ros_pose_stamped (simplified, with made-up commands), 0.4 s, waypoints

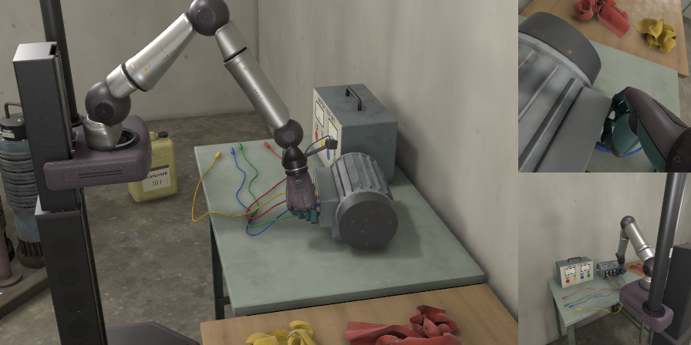R 560 -196 62, 32 31 -89, -17 -91 -38, 0, tips 11 37 105, 18 56 109, 6 45 62, -10 43 56, -22 42 51. Base. Camera 141 -1697 1010, 16 87 -46, 98 -19 -2
pose: {position: {x: 0.5595, y: -0.1963, z: 0.0622}, orientation: {x: -0.966, y: 0.113, z: -0.147, w: 0.178}}
gripper: {position: 0.0000}
thumb: {thumb_x: 0.0110, thumb_y: 0.0372, thumb_z: 0.1045}
index: {index_x: 0.0184, index_y: 0.0561, index_z: 0.1086}
middle: {middle_x: 0.0064, middle_y: 0.0451, middle_z: 0.0623}
ring: {ring_x: -0.0104, ring_y: 0.0432, ring_z: 0.0559}
little: {little_x: -0.0221, little_y: 0.0418, little_z: 0.0506}
base: {forward: 0.0000, left: 0.0000, turn_left: 0.000}

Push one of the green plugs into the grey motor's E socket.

pose: {position: {x: 0.5603, y: -0.1945, z: 0.0636}, orientation: {x: -0.966, y: 0.103, z: -0.153, w: 0.179}}
gripper: {position: 0.0004}
thumb: {thumb_x: 0.0202, thumb_y: 0.0593, thumb_z: 0.0891}
index: {index_x: 0.0256, index_y: 0.0296, index_z: 0.0866}
ring: {ring_x: -0.0107, ring_y: 0.0428, ring_z: 0.0554}
little: {little_x: -0.0213, little_y: 0.0410, little_z: 0.0512}
base: {forward: -0.0007, left: -0.0002, turn_left: 0.000}
